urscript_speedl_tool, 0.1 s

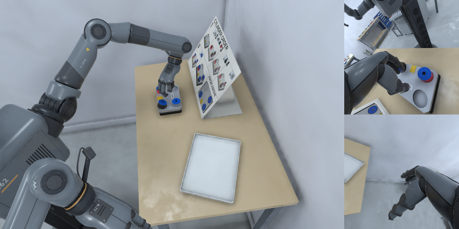R -166 606 160, 0 100 0, 89 0 -45, 96, tips 17 -13 122, 29 106 123, 6 107 125, -18 107 121. L -96 829 820, 1 100 0, 53 -1 85, 40, tips 17 -19 124, 26 -75 125, 6 -75 125, -13 -40 66. Base. Camera 915, -7 78 62, 100 9 0

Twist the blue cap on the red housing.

speedl(in_tool([0.000, 0.000, 0.000, 0.00, 0.00, 0.00]), a=5) # right
rq_move(0) # right
set_thumb([0.000, 0.000, 0.000]) # right
set_index([0.000, 0.000, 0.000]) # right
set_middle([0.000, 0.000, 0.000]) # right
set_ring([0.000, 0.000, 0.000]) # right
speedl(in_tool([0.037, 0.013, 0.000, 0.03, 0.02, -0.72]), a=5) # left
rq_move(149) # left
set_thumb([0.000, 0.000, 0.000]) # left
set_index([0.000, 0.000, 0.000]) # left
set_middle([0.000, 0.000, 0.000]) # left
set_ring([0.000, 0.000, 0.000]) # left
set_base([0.000, 0.000, 0.00])
